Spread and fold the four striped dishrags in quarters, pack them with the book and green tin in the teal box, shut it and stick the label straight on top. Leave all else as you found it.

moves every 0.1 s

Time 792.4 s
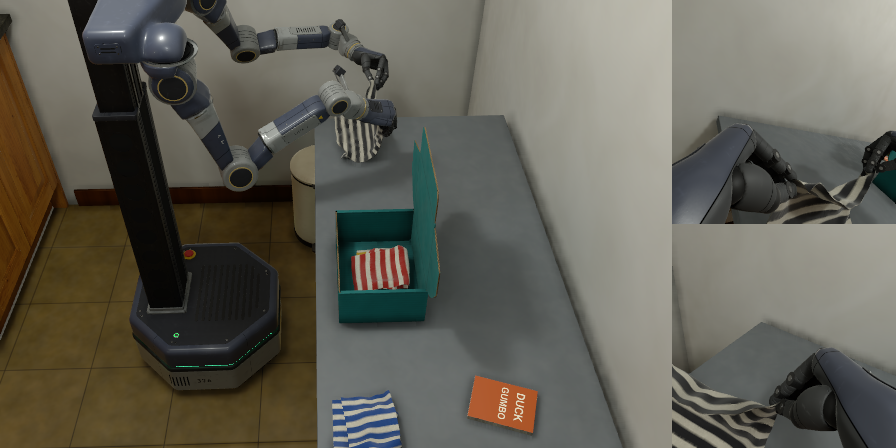C544 R531777641511589544598482512000t512547624i523549625m503552627r488549620l473549610e436775588 L529780698504539408402521505000t514461625i521449626m504451625r487453622l472451609e427766728

R500481500 L500481500
R500484499 L501484500
R501488499 L502487499
R502491499 L503490499501500500500
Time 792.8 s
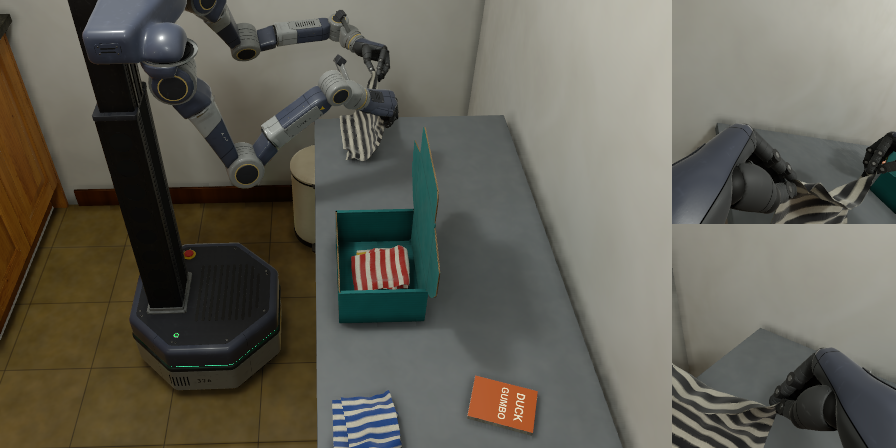C544 R531771641511589544598482512000t512547624i523549625m503552627r488549620l473549610e440773589 L530773698504539408402521504000t514461625i521449626m504451625r487453622l472451609e427765730

R504495499 L504495499
R507499499 L507498499
R512501500 L512501499
R516503500 L516503499
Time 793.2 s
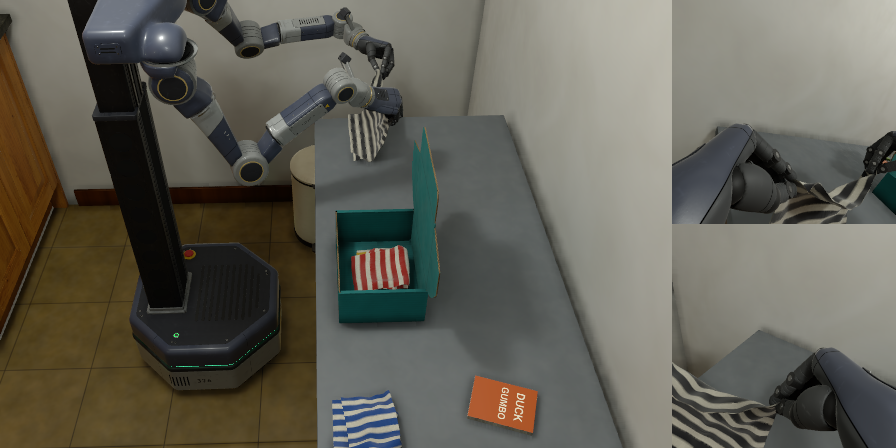C544 R535770641511589544598482512000t512547624i523549625m503552627r488549620l473549610e443772589 L534772698504540408402520505000t514461625i521449626m504451625r487453622l472451609e431762730

R513507499 L513506500
R507509499500500500500 L507509500
R502513499 L502513499
R500516499 L500515499
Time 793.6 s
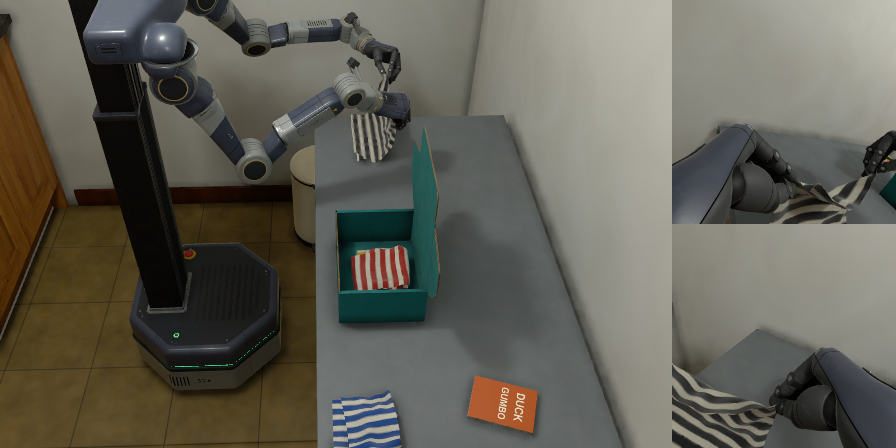C544 R539774641510589544598483513000t512547624i523549625m503552627r488549620l473549610e444771590 L538777698504540408402520505000t514461625i521449626m504451625r487453622l472451609e436761729

R499516499 L498516499
R498514499 L497515499
R496513499 L496512499e500500500
R495510499 L495509499
